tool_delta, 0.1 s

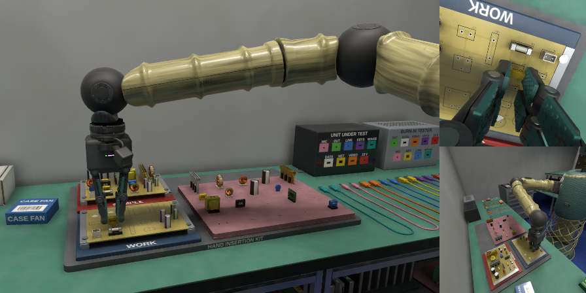R -205 289 659, 0 100 0, -94 0 -35, 17. Camera 359, 1 23 97, 100 -3 0

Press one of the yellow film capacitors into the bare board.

R500500500500500500490
